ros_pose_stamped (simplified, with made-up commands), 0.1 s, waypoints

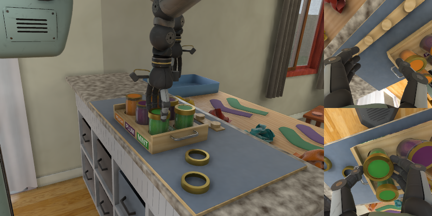R 387 -113 120, -1 0 -100, 25 97 0, 65, tips 0 -41 144, 23 36 146, 0 42 146, -23 36 146. L 619 148 165, 0 0 -100, -72 -70 0, 86, tips 0 53 145, 23 -51 146, 0 -51 147, -23 -51 146. Camera -21 -736 399, 52 78 -34, 84 -54 4
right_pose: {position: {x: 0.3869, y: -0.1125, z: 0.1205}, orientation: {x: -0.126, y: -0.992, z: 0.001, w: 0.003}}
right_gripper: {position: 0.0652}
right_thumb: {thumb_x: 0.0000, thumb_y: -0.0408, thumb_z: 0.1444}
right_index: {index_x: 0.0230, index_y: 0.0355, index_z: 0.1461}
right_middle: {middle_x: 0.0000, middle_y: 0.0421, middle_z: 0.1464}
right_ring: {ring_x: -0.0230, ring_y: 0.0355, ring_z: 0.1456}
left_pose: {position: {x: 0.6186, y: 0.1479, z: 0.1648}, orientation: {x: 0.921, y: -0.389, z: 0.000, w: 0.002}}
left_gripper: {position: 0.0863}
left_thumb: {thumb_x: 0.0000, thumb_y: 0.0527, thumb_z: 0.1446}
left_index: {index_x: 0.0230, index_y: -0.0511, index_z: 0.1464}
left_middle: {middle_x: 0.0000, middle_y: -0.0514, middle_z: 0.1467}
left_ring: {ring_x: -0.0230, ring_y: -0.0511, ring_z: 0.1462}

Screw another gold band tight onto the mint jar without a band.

right_pose: {position: {x: 0.3899, y: -0.1117, z: 0.1130}, orientation: {x: -0.363, y: -0.932, z: 0.000, w: 0.003}}
right_gripper: {position: 0.0511}
right_thumb: {thumb_x: 0.0000, thumb_y: -0.0089, thumb_z: 0.1366}
right_index: {index_x: 0.0230, index_y: 0.0205, index_z: 0.1440}
right_middle: {middle_x: 0.0000, middle_y: 0.0228, middle_z: 0.1444}
right_ring: {ring_x: -0.0230, ring_y: 0.0209, ring_z: 0.1434}
left_pose: {position: {x: 0.6200, y: 0.1482, z: 0.1639}, orientation: {x: 0.921, y: -0.389, z: 0.000, w: 0.003}}
left_gripper: {position: 0.0869}
left_thumb: {thumb_x: 0.0000, thumb_y: 0.0535, thumb_z: 0.1445}
left_index: {index_x: 0.0230, index_y: -0.0507, index_z: 0.1464}
left_middle: {middle_x: 0.0000, middle_y: -0.0510, middle_z: 0.1467}
left_ring: {ring_x: -0.0230, ring_y: -0.0514, ring_z: 0.1464}
